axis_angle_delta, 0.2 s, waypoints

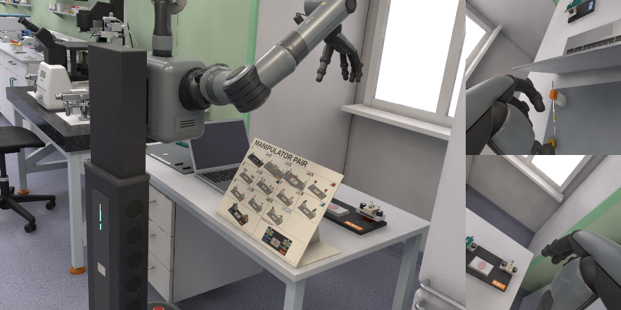R 338 -448 531, 0 0 -100, 98 -19 0, 96, tips 17 -13 122, 29 106 123, 6 107 125, -18 107 121. L 535 432 219, 7 5 -100, -59 81 0, 28, tips 17 -16 108, 27 -77 109, 6 -44 74, -13 -40 66. Base. Camera -826 -1215 715, 67 67 -31, 72 -69 7

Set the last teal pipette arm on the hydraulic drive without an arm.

right position: 0.0 0.1 0.0; thumb: 0.0 0.0 0.0; index: 0.0 0.0 0.0; middle: 0.0 0.0 0.0; ring: 0.0 0.0 0.0
left position: 3.8 1.8 -3.6; rotation: 0.15 -0.22 0.96 18.7; gripper: 2.8; thumb: 0.0 0.0 0.0; index: 0.0 0.0 0.0; middle: 0.0 0.0 -0.1; ring: 0.0 0.0 0.0
base: 0.0 0.0 0.0
